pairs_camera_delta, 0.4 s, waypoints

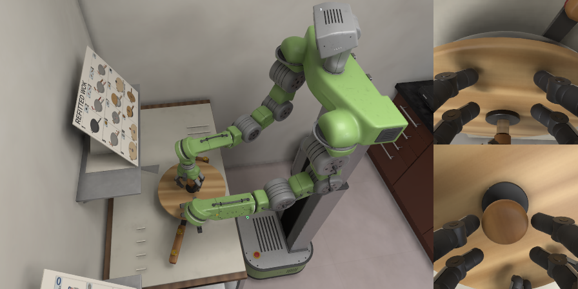R -118 175 1341, -2 63 77, 95 25 -18, 46, tips 18 -31 147, 18 31 146, -18 31 147, -18 -31 147. L -94 271 1310, -11 14 98, -98 14 -13, 50, tips 18 33 146, 18 -33 147, -18 -33 147, -18 33 147. Base. Camera 1327, 2 -63 -78

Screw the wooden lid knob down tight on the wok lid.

R: position x=+15 y=-1 z=+3 rotation rx=+1.2 ry=-32.5 rz=-40.2 grip=-1 thumb thumb_x=+0 thumb_y=+1 thumb_z=+0 index index_x=+0 index_y=+0 index_z=+0 middle middle_x=+0 middle_y=+0 middle_z=+0 ring ring_x=+0 ring_y=+1 ring_z=-1 | L: position x=+1 y=+4 z=+6 rotation rx=+0.1 ry=-0.3 rz=+0.3 grip=+2 thumb thumb_x=+1 thumb_y=+0 thumb_z=+0 index index_x=+0 index_y=-2 index_z=+2 middle middle_x=+0 middle_y=+0 middle_z=+0 ring ring_x=+0 ring_y=+0 ring_z=+0 | base forward=+0 left=+0 turn_left=+0.0
